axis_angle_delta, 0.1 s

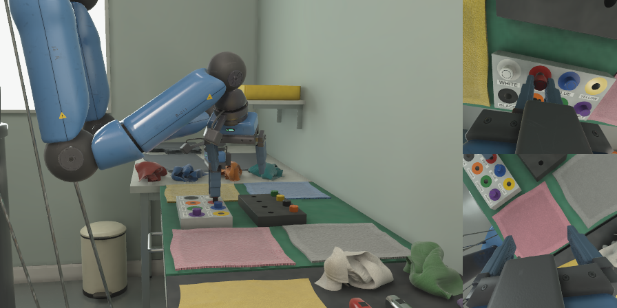R 444 -99 1004, 20 42 -88, 90 -43 0, 94. L 444 245 863, 0 0 -100, 1 -100 0, 23. Base. Camera 246 -1070 1181, 18 97 -15, 98 -18 1

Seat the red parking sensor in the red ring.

right position: 0.0 0.0 0.0
left position: 0.0 0.0 -0.7; gripper: 0.0
base: 0.0 0.0 0.0
